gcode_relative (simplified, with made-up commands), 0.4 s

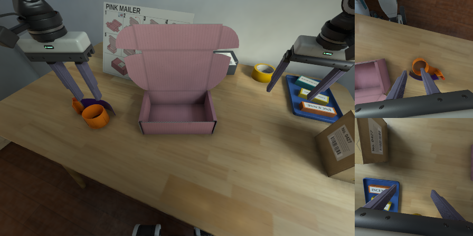R 525 -374 111, 11 -6 -99, 36 93 -1, 112. L 476 265 137, 0 0 -100, 0 100 0, 44. Base. Head 0 50. Camera 147 0 423, 64 0 -77, 0 -100 0

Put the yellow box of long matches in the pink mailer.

T1 G91 G1 X42.9 Y-96.8 Z-7.5 A-0.4 B-2.1 C-7.1 S111.7
